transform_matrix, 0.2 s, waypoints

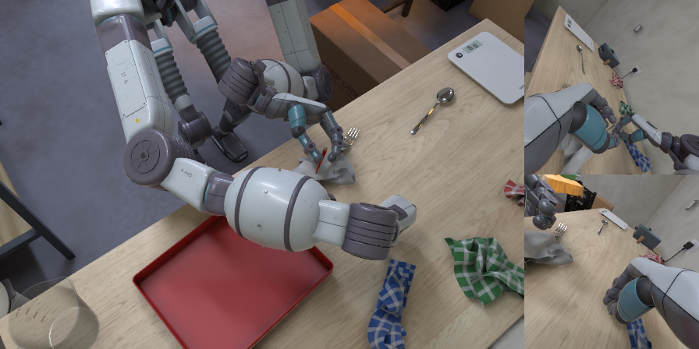R 905 -35 869, 1 1 -100, -4 100 1, 0, tips 18 51 150, 33 61 154, 5 63 154. L 714 -50 967, 95 -27 -13, -23 -94 26, 22, tips 21 -37 154, 29 -80 154, 6 -80 155. Base. Camera 1069 -467 1790, -41 29 -87, 58 82 0
right matrix: -0.999 -0.037 0.007 0.905 -0.037 0.999 0.008 -0.035 -0.007 0.008 -1.000 0.869; gripper: 0.000; thumb: 0.018 0.051 0.150; index: 0.033 0.061 0.154; middle: 0.005 0.063 0.154
left matrix: 0.192 -0.233 0.953 0.714 0.216 -0.938 -0.273 -0.050 0.957 0.258 -0.130 0.967; gripper: 0.022; thumb: 0.021 -0.037 0.154; index: 0.029 -0.080 0.154; middle: 0.006 -0.080 0.155
base: 0.000 0.000 0.000

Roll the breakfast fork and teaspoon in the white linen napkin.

right matrix: -0.999 -0.037 0.001 0.905 -0.037 0.999 0.001 -0.036 -0.001 0.001 -1.000 0.860; thumb: 0.020 0.053 0.150; index: 0.033 0.064 0.155; middle: 0.005 0.063 0.155
left matrix: 0.194 -0.233 0.953 0.721 0.215 -0.938 -0.273 -0.051 0.957 0.258 -0.132 0.965; gripper: 0.023
base: 0.000 0.000 0.001
